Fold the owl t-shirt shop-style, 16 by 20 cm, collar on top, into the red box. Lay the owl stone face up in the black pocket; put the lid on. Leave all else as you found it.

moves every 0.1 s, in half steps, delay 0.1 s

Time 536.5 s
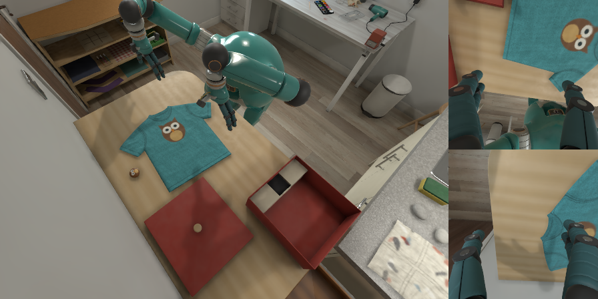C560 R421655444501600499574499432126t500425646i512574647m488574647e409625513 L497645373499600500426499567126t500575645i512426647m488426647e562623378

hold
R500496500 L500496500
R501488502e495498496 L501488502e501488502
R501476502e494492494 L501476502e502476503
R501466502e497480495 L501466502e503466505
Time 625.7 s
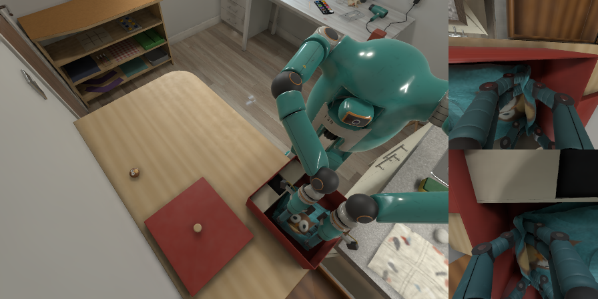C560 R556686290473594477571535561002t500488645i512507646m488507646e551613373 L575684271472593477429464439000t500512645i512496646m488495646e659601285

hold
R498500501498502501500t500523487i500482490m500483491 Lt500476487i500518490m500517491
R498498501t500513493i500493495m500493495 L500498500497500499500t500487493i500507495m500506496
R497498499499500503500t500497498i500508499m500508499 L499498498496500501500t500503498i500490499m500491499
R497498499499500503500t500489501i500515501m500515501 L499498498t500511500i500483500m500484500
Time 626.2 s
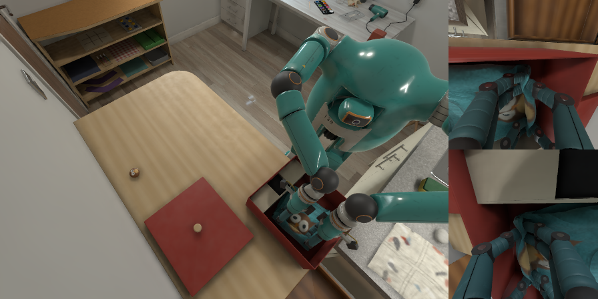C560 R556686290473593476571536560002t500488645i512507646m488507646e550613373 L575684271473593477429464440000t500512645i512496646m488495646e659601285

R499498498497500503500t500488501i500515501m500515501 L499498498t500513501i500482501m500483501
R497496499t500490502 L497496499499500503500
Rt500496500i500504500m500504500 Lt500504501i500495501m500495501
R500498500499500503500 L497496499499500503500
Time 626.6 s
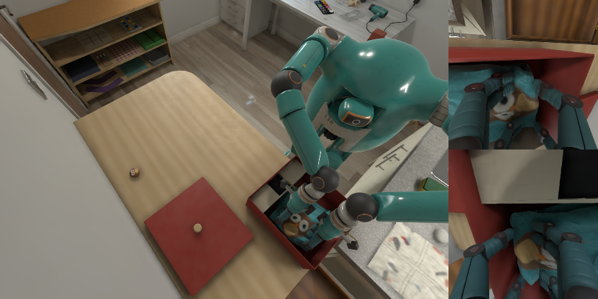C560 R555685289471592475570538560027t500477645i512522647m488522646e550612373 L574683271471593475429462440027t500523645i512478646m488479646e660601285

R499498498t500501500m500499500 L497496499497500503500
R499498498498500501500 Lt500495499i500504499m500503499
R499498498498500501500 Lt500499500i500501500m500501500
L498498501
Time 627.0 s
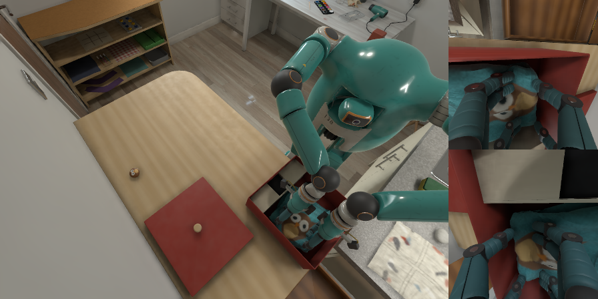C560 R555684289470592474570540559028t500477645i512523647m488522646e550612373 L574683271470592474430460441026t500522645i512479647m488478646e660600285

hold
hold
hold
R500488500 L499490498
R501476502 L497478497
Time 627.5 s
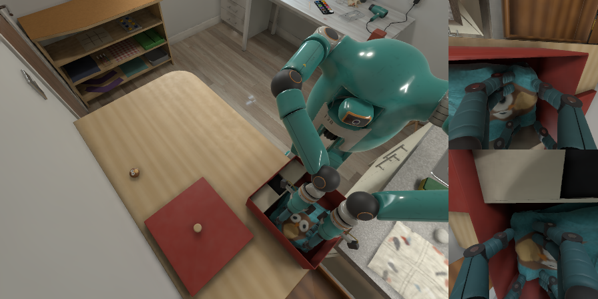C560 R555684289470592474570540559028t500477645i512523647m488522646e550612373 L574682271470592474430460441027t500522646i512479647m488478647e660600285

R501468504 L497468497
R503468503502500499500 L499468498502500499500
R503466503503500497500 L499466498e502480506
R503464503503500497500 L499464496503500497500
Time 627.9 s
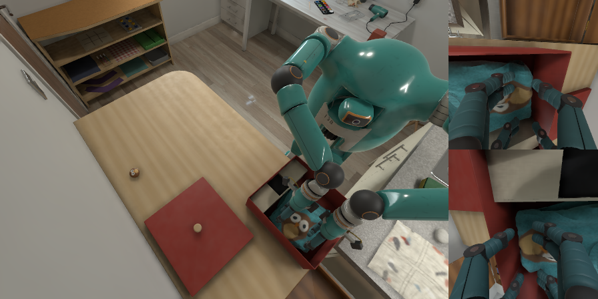C560 R555678290470592474570540559028t500477645i512523647m488522646e550608374 L573676270470592474430460441027t500522646i512478647m488478647e661598285

R504462507505500496500 L499462498504498494500
R506462506506500494500 L503462501506498492500
R505460509508500491500 L506460500508500491500
R504460511509500489500 L511462501509500489500
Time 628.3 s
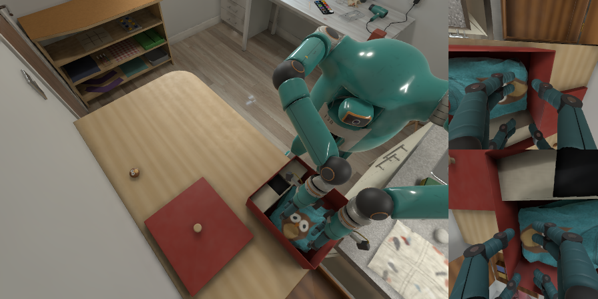C560 R556670291473594477571535561028t500477645i512523647m488522646e550605375 L574668270473594477429465439027t500523646i512478647m488478647e661594287

R505462515511500488500 L513460502511500488500
R506462517511500488500 L516462505511500488500
R508462518509500489500 L520464504509500489500
R508464518509500489500 L522464503509500489500
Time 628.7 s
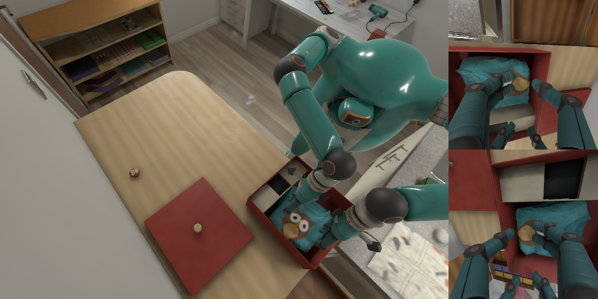C560 R557662294481597484574525563028t500477645i512523647m488522646e550601376 L577660271481597484426476437027t500523646i512478647m488478647e660592288

R506466519511500488500 L522464503509500489500
R506466519511500488500 L523468505509500489500
R507470521509500489500 L523470505509500489500
R509472522508500491500 L520472504510500491500
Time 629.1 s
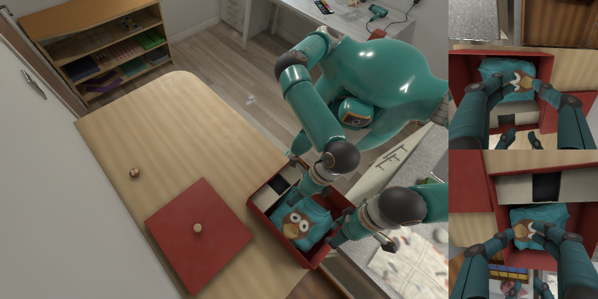C560 R559654298490599491575514565028t500477645i512523647m488522646e550598377 L582652272489599491425486436027t500523646i512478647m488478647e661589289

R509474522508500491500 L520474504508500491500
R509476520508500491500 L523476505508500491500
R506480519508500493500 L521478506506500492500
R508482516506500494500 L518484504504500494500
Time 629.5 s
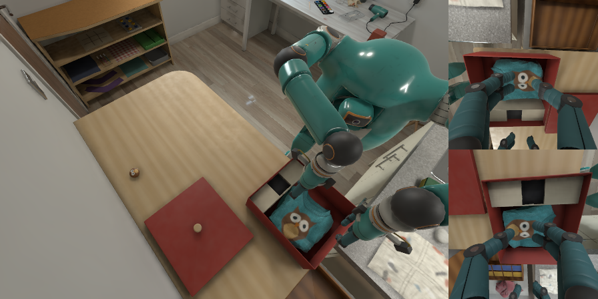C560 R561648303497600497576505565028t500477645i512523647m488522646e549596378 L587646273496600497424495435027t500523646i512478647m488478647e662588289

R504490511 L511490501503500497500
hold
L498500501
hold
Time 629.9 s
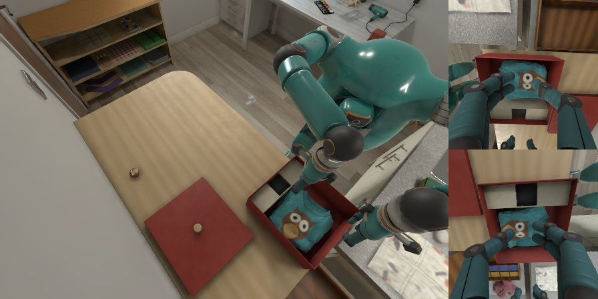C560 R562646306499600499576501565028t500477645i512523647m488522646e549595379 L590644274499600500424499435027t500523646i512478647m488478647e663587290

R502502499t500495500i500504500m500505500 L498502501t500504500i500496500m500496500
R503508497t500487500i500512500m500513500 L497510503t500513500i500488500m500488500
R504518494t500479500i500520500m500521500 L496518506t500520500i500480500m500480500
R506526492t500475500i500525500m500525500 L494524508t500525500i500474500m500475500
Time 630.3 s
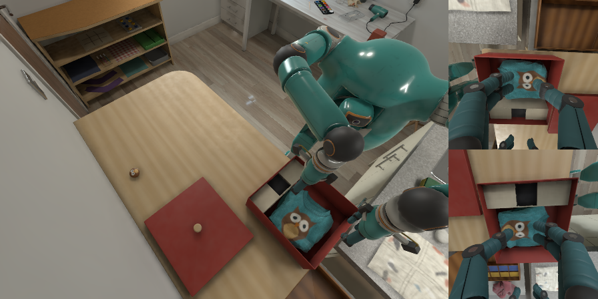C560 R563646305499600499576501565037t500472646i512526647m488526646e549596379 L589645274499600499424499435035t500527646i512475647m488474647e662587290

R508528491t500480500i500521500m500521500 L493528511t500521500i500478500m500479500
R508528491m500513500 L491530511499500498500
R508532491 L490530509i500494499
R507534489502502499500 L490534509
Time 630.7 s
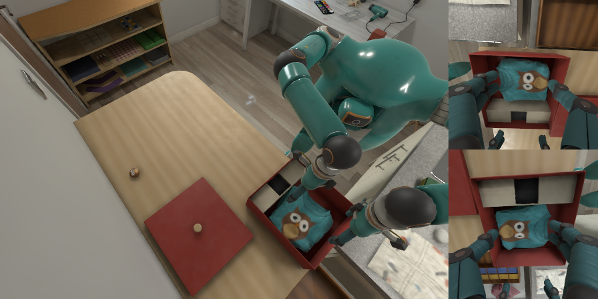C560 R564652304499600499576501565086t500448646i512551647m488551647e550599377 L587651276500600499424499435086t500552646i512449647m488450647e661589289

R507536489 L492536509502500499500e490508501
R508538491 L493538511
R506538494 L492536509
R504542494 L496542508
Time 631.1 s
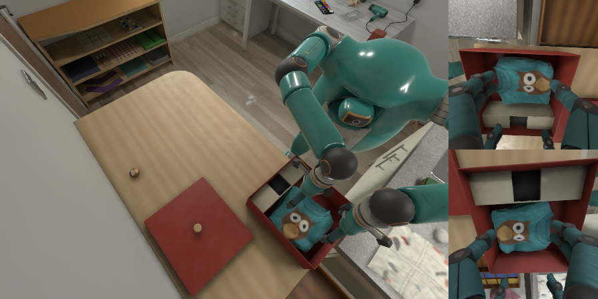C560 R566660301500600500576500565090t500446646i512553647m488553647e551603375 L585658278500600500424500435089t500554646i512447647m488448647e658591289

R503540495 L495540504
R501540497 L497540503
R501538497 L499540503
R502538499 L499538503
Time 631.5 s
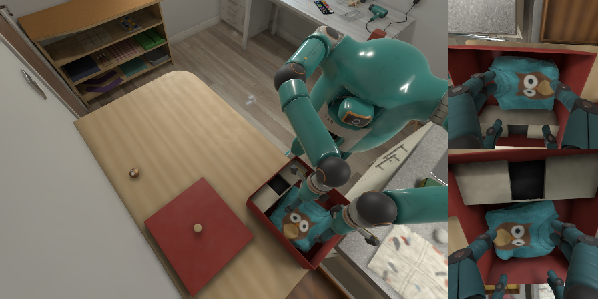C560 R566669301500600500576500565090t500446646i512553647m488553647e551607374 L584667279500600500424500435089t500554646i512447646m488448647e657595288

R502538499 L499536503
R502536499 L501536502
R499536498 L500536500
R499532498 L500532500
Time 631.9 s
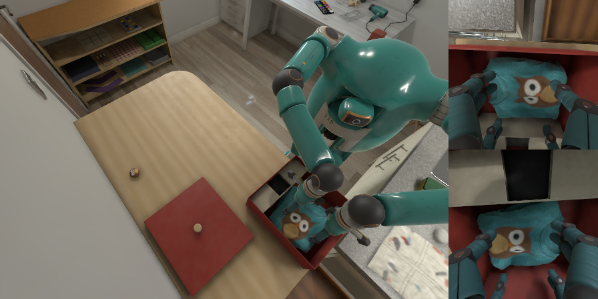C560 R567677300500600500576500565090t500446646i512553647m488553647e551612373 L584675280500600500424500435089t500554646i512447646m488448647e656599287

R500530500 L500530500
R500526500 L500526500
R500522500 L500524500
R500512500 L500514500
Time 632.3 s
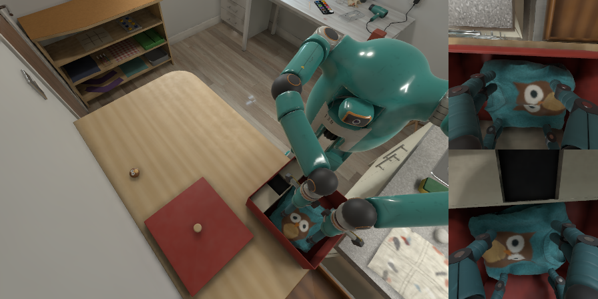C560 R567684300500600500576500565090t500446646i512553647m488553647e551615373 L584682280500600500424500435089t500554646i512447646m488448647e655602287

hold
R500500500
hold
R500502500
L500502500
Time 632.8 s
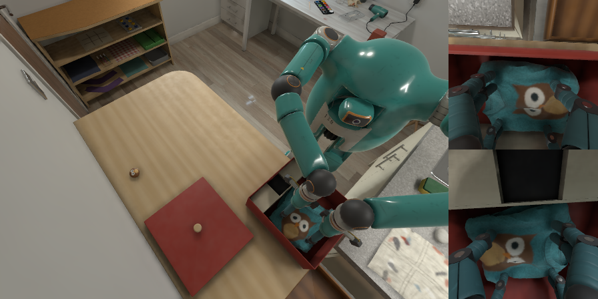C560 R567685300500600500576500564090t500446646i512553647m488553647e551616373 L584684280500600500424500435089t500554646i512447646m488448647e654603286

R500502500
R500504500 L500504500
hold
R500504500 L500504500
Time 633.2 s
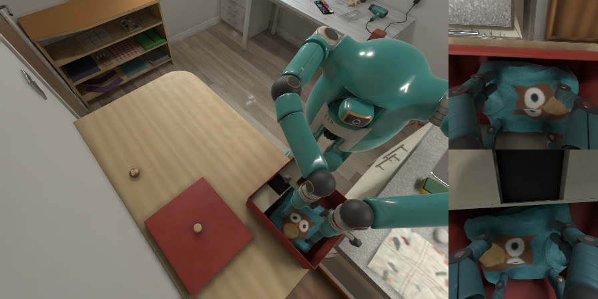C560 R567686300500600500576500564090t500446646i512553647m488553647e551616373 L584684280500600500424500435089t500554646i512447646m488448647e654603286

hold
R500504500 L500504500
L500504500
R500502500 L500504500
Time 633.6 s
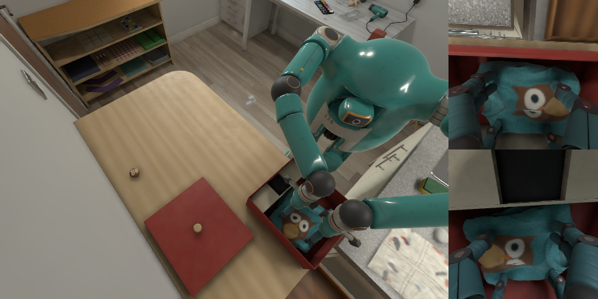C560 R567687300500600500576500564090t500446646i512553647m488553647e551617372 L584685280500600500424500435089t500554646i512447646m488448647e654604286

R500502500
R500504500 L500504500
hold
R500502500 L500504500
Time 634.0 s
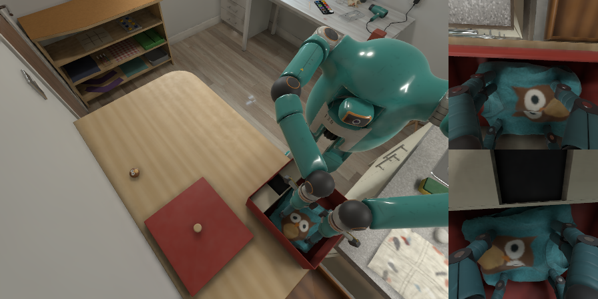C560 R567687300500600500576500564090t500446646i512553647m488553647e551617372 L584686280500600500424500435089t500554646i512447646m488448647e654604286

R500502500
L500504500
R500502500 L500504500
R500504500 L500504500
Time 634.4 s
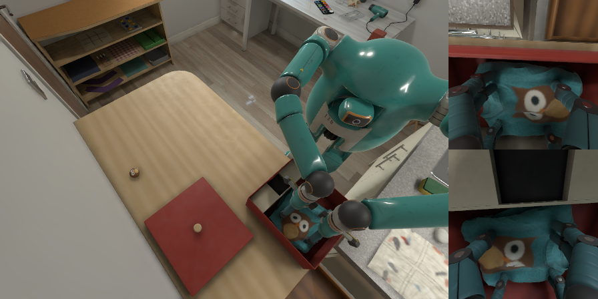C560 R567688300500600500576500564090t500446646i512553647m488553647e551618372 L584686280500600500424500435089t500554646i512447646m488448647e654605286

L500504500
R500502500
R500502500 L500502500
hold
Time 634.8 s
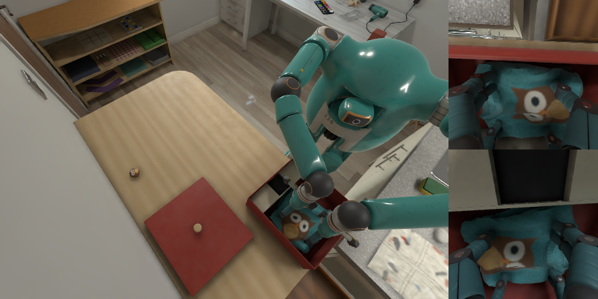C560 R567688300500600500576500564090t500446646i512553647m488553647e551618372 L584687280500600500424500435089t500554646i512447646m488448647e654605286

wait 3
R500502500 L500502500
L500504500
R500504500
R500504500 L500504500
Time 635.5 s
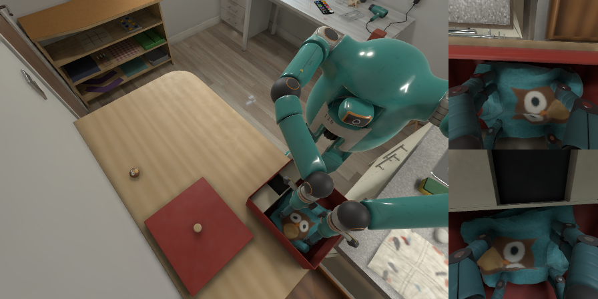C560 R567689300500600500576500564090t500446646i512553647m488553647e551618372 L584688280500600500424500435090t500554646i512447646m488448647e654605286

R500504500
L500504500
R500502500 Lm500499500
R500504500
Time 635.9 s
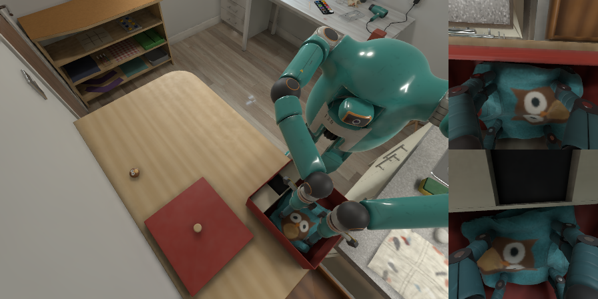C560 R567689300500600500576500564090t500446646i512553647m488553647e551618372 L584688280500600500424500435090t500554646i512447646m488448647e654606286

L500502500
R500504500 Lm500499499
L500504500t500500499
hold
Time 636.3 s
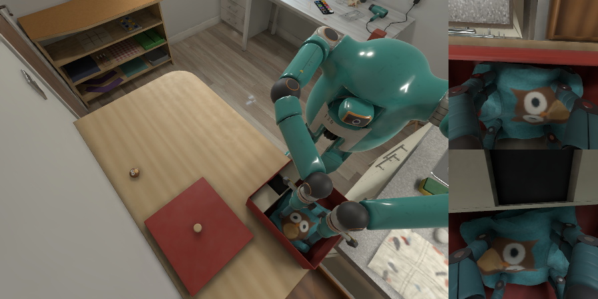C560 R567690300500600500576500564090t500446646i512553647m488553647e551619372 L584688280500600500424500435090t500554646i512447646m488447647e654606286

Li500500501
R500502500 Lt500499500m500499500
L500502500
R500504500
Li500501500
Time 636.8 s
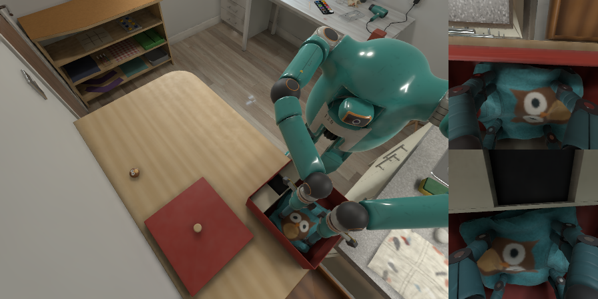C560 R567690300500600500576500564090t500446646i512553647m488553647e551619372 L584689280500600500424500435091t500554645i512447647m488447646e654606286

L500504500t500499501m500500501
Rt500500499
hold
Ri500501499 Li500501499
hold
R500502500
Ri500501500
hold
Rt500500501
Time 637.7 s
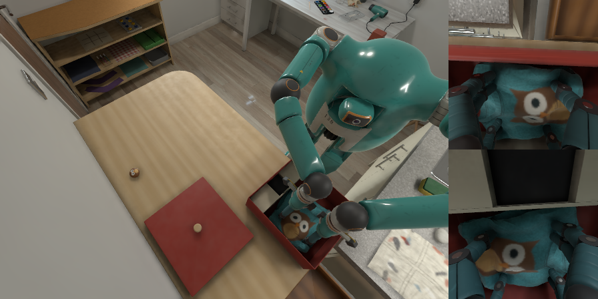C560 R567691300500600500576500564091t500445645i512553646m488553647e551619372 L584689280500600500424500435090t500554646i512447646m488447647e654606286

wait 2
Rt500501501i500501501 Li500501501
hold
R498502501m500501499 L499502503
R495502504t500501500 L497502505m500500499
R494502506 L496502506t500498500
R494502506 L494502506
R494502506 L494502508
